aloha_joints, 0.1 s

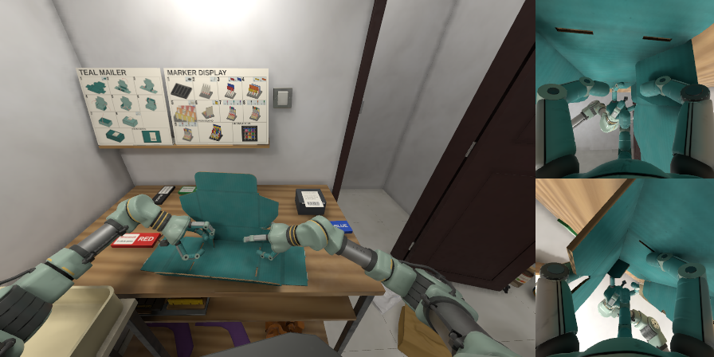R joints 41 40 -49 112 -136 56 61, 545 -66 49, 49 69 -53, -86 47 -19, 69, tips 0 -42 145, 37 21 146, -37 22 146. L joints 64 33 -61 72 -96 91 23, 561 92 60, -11 -75 -65, 91 18 -37, 47, tips 0 31 133, 27 -16 132, -28 -16 132. Torso joints 279. Base. Head -12 30. Camera 112 -18 559, 84 -18 -51, -21 -98 0
[1.122, 0.577, -1.061, 1.258, -1.680, 1.593, 0.393, 0.33, 0.000, 0.031, 0.133, 0.027, -0.016, 0.132, -0.028, -0.016, 0.132, 0.711, 0.698, -0.849, 1.960, -2.381, 0.983, 1.065, 0.49, 0.000, -0.042, 0.145, 0.037, 0.021, 0.146, -0.037, 0.022, 0.146, 0.279, 0.000, 0.000, 0.000, -0.211, 0.528]

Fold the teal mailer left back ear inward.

[1.215, 0.587, -1.158, 1.139, -1.682, 1.759, 0.165, 0.34, 0.000, 0.032, 0.133, 0.027, -0.015, 0.132, -0.028, -0.016, 0.132, 0.679, 0.696, -0.850, 1.946, -2.382, 0.951, 1.054, 0.62, 0.000, -0.039, 0.145, 0.067, 0.031, 0.142, -0.037, 0.022, 0.146, 0.278, 0.000, 0.000, 0.000, -0.211, 0.528]
